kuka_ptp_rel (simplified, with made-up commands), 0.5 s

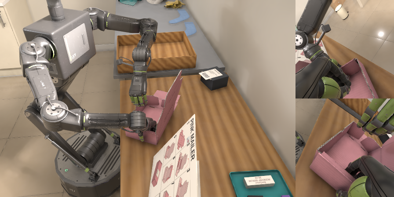R joints 66 39 -78 70 110 -68 -76, 512 -169 807, 0 0 -100, -12 99 0, 21, tips 15 28 125, 21 64 125, 4 65 125, -13 66 121, -27 68 109. L joints 83 17 -88 95 80 -56 -5, 448 -83 915, 8 7 -99, -15 99 5, 0, tips 14 -43 123, 21 -51 125, 4 -49 125, -13 -51 122, -27 -53 109. Torso joints 398. Base. Camera 855 -857 1639, -33 71 -62, 92 39 -3

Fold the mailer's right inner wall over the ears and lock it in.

R: PTP_REL {A1 0.02, A2 0.07, A3 0.03, A4 0.04, A5 0.04, A6 -0.04, A7 -0.02}
R: GRIP(21.4)
R: SET_index({index_x 0.3, index_y 1.3, index_z 0.2})
L: PTP_REL {A1 -4.01, A2 19.88, A3 4.89, A4 5.27, A5 12.61, A6 1.32, A7 -15.18}
L: GRIP(0.3)
L: SET_thumb({thumb_x -0.6, thumb_y 8.8, thumb_z 3.0})
L: SET_index({index_x 1.0, index_y -4.4, index_z 2.1})
L: SET_middle({middle_x -0.4, middle_y -1.8, middle_z 0.1})
